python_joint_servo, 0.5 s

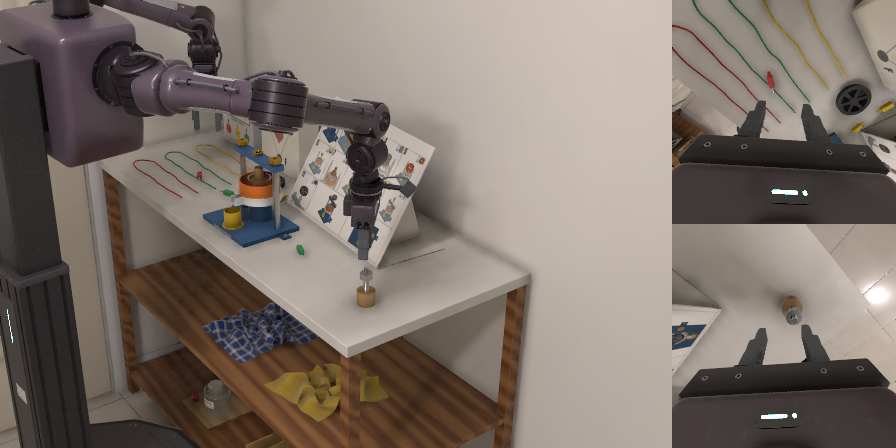R joints 105 74 -126 94 -69 3 -22, 430 -452 123, -1 0 -100, -76 -65 0, 46. L joints 103 43 -124 81 -67 13 -13, 547 307 152, 0 0 -100, 64 -77 0, 48. Torso joints 817. Base. Camera -760 -1754 1040, 58 68 -44, 76 -65 0
right.servo_j([1.836, 1.296, -2.196, 1.634, -1.202, 0.052, -0.387])
right.gripper.move(0.046)
left.servo_j([1.802, 0.756, -2.161, 1.413, -1.168, 0.230, -0.220])
left.gripper.move(0.048)
torso.move(0.817)
base.move(0.000, 0.000, 0.000)

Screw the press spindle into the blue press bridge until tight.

right.servo_j([1.831, 1.315, -2.211, 1.592, -1.182, 0.059, -0.565])
